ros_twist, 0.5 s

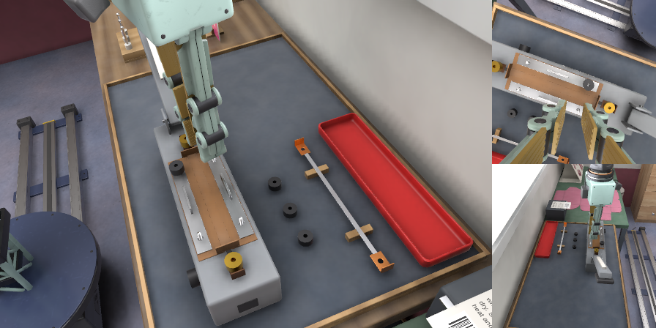R 602 -401 915, 1 0 -100, -21 98 0, 27. Camera 562 -781 1245, 16 67 -72, 94 -34 -11

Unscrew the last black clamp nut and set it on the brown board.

twist: {linear: {x: -0.081, y: 0.019, z: -0.007}, angular: {x: 0.00, y: 0.00, z: -1.08}}
gripper: {position: 0.027}
